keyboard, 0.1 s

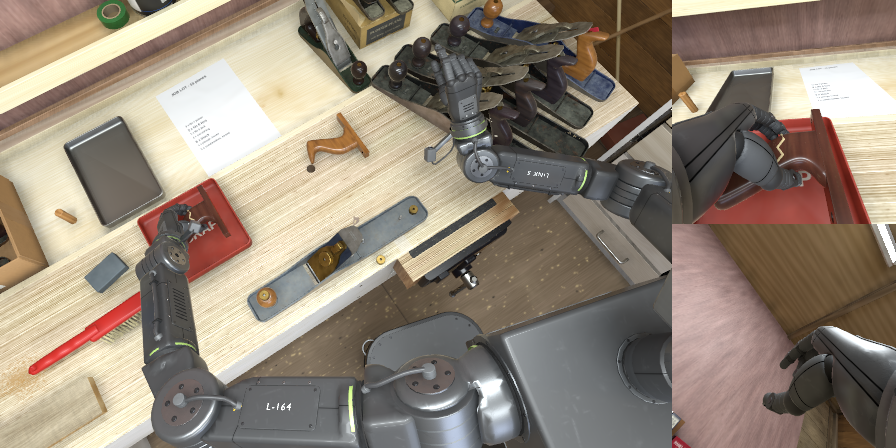R 169 644 518, -38 -7 92, -7 -99 -10, 21, tips 13 16 105, 13 63 105, 5 36 62, -8 33 56, -18 33 50. L -319 902 311, 38 83 40, 77 -5 -63, 40, tips 8 -15 105, 19 -68 106, 4 -68 106, -12 -107 95, -29 -98 78. Base. Camera 968, -1 95 31, 100 1 0

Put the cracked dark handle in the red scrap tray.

L> a1 f9 s1 x14
